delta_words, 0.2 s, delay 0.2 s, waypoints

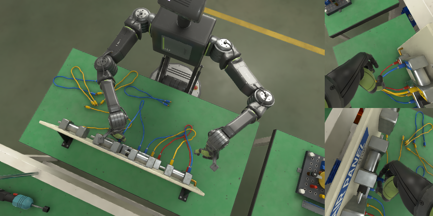R -207 1068 89, 33 79 -51, -73 56 40, 0, tips 14 36 105, 18 57 108, 7 45 63, -10 44 56, -22 42 51. L 177 1027 18, -60 79 -6, -77 -57 28, 15, tips 17 -26 106, 17 -68 107, 6 -44 74, -10 -41 66, -21 -39 59. Base. Camera 2110, 0 97 24, 100 0 0

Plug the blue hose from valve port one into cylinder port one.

R right 2 away 4 tipnear 1 ccw 2t507521487i505478484m500501500r500500500l500500500 L left 2 down 1 near 2 tipaway 0 open 1t500500500i500499500m499500500r500500499l500500500 B500500500
